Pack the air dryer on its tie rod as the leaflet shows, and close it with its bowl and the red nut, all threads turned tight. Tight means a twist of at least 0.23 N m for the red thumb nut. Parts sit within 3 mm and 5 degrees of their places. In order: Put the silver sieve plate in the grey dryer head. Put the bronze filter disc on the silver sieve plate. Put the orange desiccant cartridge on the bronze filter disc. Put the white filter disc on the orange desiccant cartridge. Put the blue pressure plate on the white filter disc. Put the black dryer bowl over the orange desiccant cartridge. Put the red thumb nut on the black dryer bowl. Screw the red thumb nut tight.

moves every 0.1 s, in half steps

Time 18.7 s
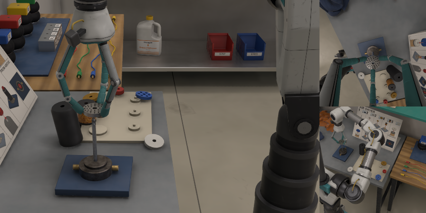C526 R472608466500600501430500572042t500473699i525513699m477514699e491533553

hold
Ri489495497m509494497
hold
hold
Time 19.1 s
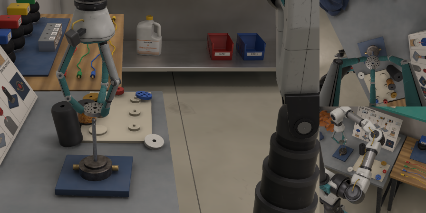C526 R472608467500600501430500572042t500473699i524514699m476514699e491533553

R501502494497500501500
R499508488
R497512487496500503500
R498516490
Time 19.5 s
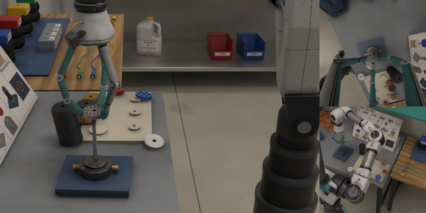C526 R471609465500600499430500572042t500473699i524514699m476514699e491534553

R500518496
R501524498
R501540498
R501560498
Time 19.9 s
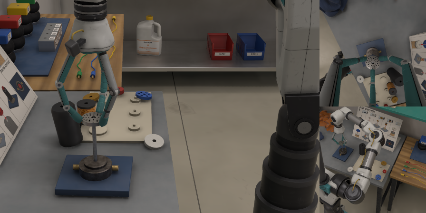C526 R471613465499600499430500572042t500473699i524514699m476513699e491535553

R503580499
R503594499
R503596499
R503592499
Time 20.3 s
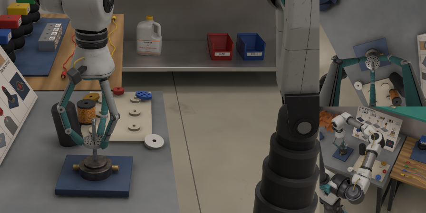C526 R471627465499600499430500572042t500472699i524514699m476513699e489542553

R503574499
R503554499
R503532499
R503516499
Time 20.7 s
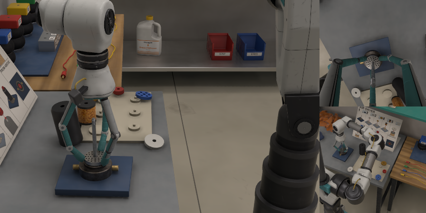C526 R471636465499600499430500572042t500472699i524514699m476513699e489548552

hold
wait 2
Rt500504499i495498499m504497499
R503494499t500500501i500500501m500500501
R503476499t500499500i501500500m499500500
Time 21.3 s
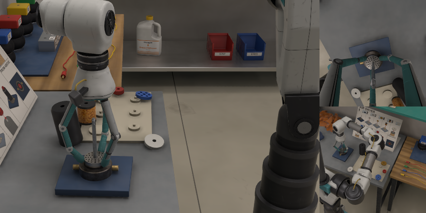C526 R471636465499600499430500572044t500472700i526514700m475514699e488548552

R501454503501500498500t500498500i501501500m499501500
R501430521500500496500t500498499i501501499m498501499
R501420547499500493500t500497500i502501500m497502500
R500438585500500491500t500494500i505503500m494503500
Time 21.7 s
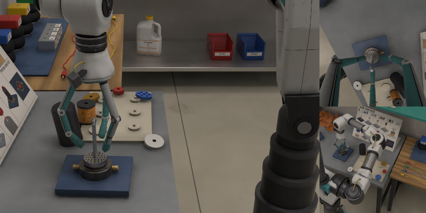C526 R471627469501600499430502572050t500469699i527515699m473515699e489544555

R499462618499500488500t500494500m495503501
R499484639501500489500t500496500e507492632
R500494650501500489500
R501496653501500489500i501501500
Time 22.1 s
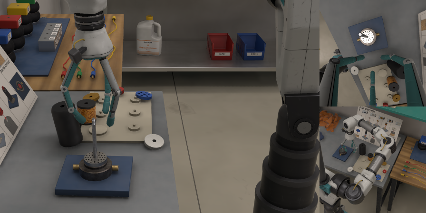C526 R471623489506600498431506572059t500463699i531518699m469518699e489542573

R501498653501500489500
R495500652501500489500
R487504650501500489500
R477506647501500489500
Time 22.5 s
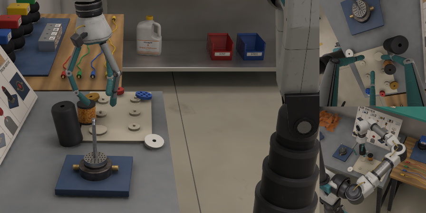C526 R470624513512599498431509572060t500463699i532518699m469518699e494544594

R466510647501500489500
R456512644501500489500e539518587
R447516641501500489500e534520571
R439518637501500489500e529518557
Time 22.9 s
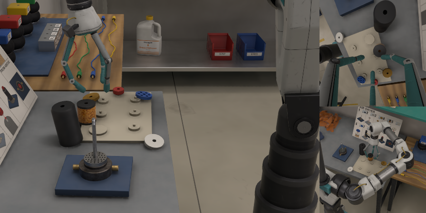C526 R463626535517598498432514572060t500463699i532518699m469518699e500547609

R437522634501500489500e526518547
R442532623501500489500e519524534
R454542609501500489500
R473550576
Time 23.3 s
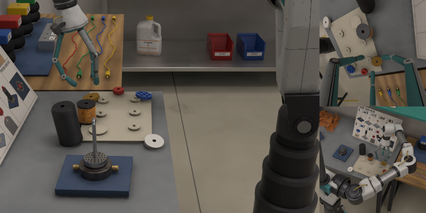C526 R455631553523597497433518572060t500463699i532518699m469518699e503550615

R488550546
R499534520501500498500
hold
R503506499
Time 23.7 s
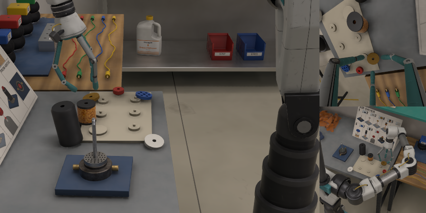C526 R454636557525597498433519572060t500463699i532518699m469518699e504553616

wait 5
R502496496
hold
hold
R503500495502504501500
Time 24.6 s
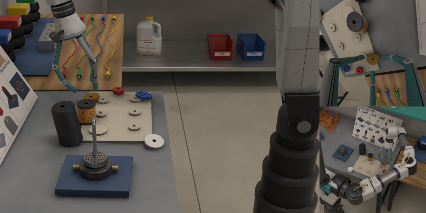C526 R454637557525597498433519572060t500463699i532518699m469518699e504554616

R504502496504510500500
R504510496508518502500
R506516496512526504500
R509522496513532505500
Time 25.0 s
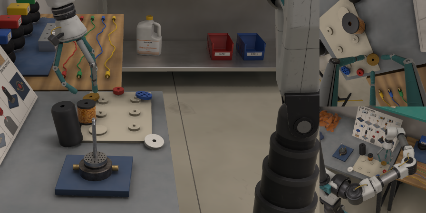C526 R454638557524597499440515578060t500463699i532518699m469518699e503554616

R511528496514534503500
R513532497510526503500
R511536496506516501500t500502500i498499500m502499500
R510528498t500508500i493496500m507496500
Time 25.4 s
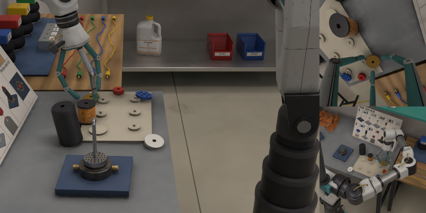C526 R456644557523597501451510586057t500465699i531518699m470517699e503555616

R507520499t500512500i490494500m510494500
Rt500511500i490495500m509495500
Rt500502499i496498499m505498499
Rt500505498i491495497m510495497
